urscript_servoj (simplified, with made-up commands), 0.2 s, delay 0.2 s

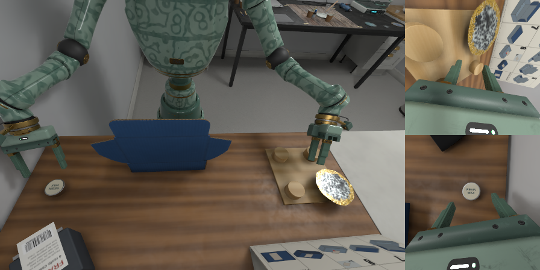R joints 33 24 -5 74 60 -85 3, 602 -355 873, 49 17 -85, 33 -94 1, 84. L joints 15 34 15 78 73 -70 74, 537 509 886, 70 -13 -71, 69 -14 71, 49. Torso joints 380. Base. Camera 854 72 1395, -61 7 -79, 0 100 8
right: servoj([0.5783, 0.4249, -0.0958, 1.2873, 1.0504, -1.4833, 0.0449])
right: rq_move(61)
left: servoj([0.2705, 0.6018, 0.2691, 1.3600, 1.2782, -1.2260, 1.2900])
left: rq_move(143)
set_torso([0.380])
set_base([0.000, 0.000, 0.0000])

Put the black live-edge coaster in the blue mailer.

left: servoj([0.3506, 0.6208, 0.3043, 1.1607, 1.2391, -1.1141, 1.2179])
set_base([0.000, 0.000, 0.0002])
